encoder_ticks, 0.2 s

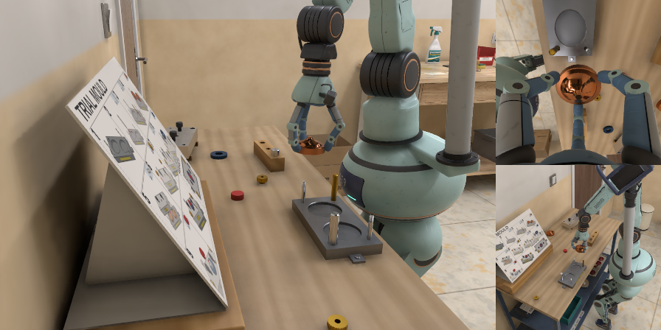R joints -33 -5 138 -6 36 67, 244 165 144, 5 5 -100, 86 -50 2, 64, tips 0 -39 146, 35 20 146, -35 20 146. Torso joints 270. Base. Camera 554 994 428, -19 -91 -36, -98 20 0
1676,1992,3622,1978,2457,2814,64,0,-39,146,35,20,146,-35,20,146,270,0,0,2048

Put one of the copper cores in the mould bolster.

1574,2072,3560,1954,2475,2934,50,0,-8,134,-4,-2,126,4,-3,125,270,0,0,2048
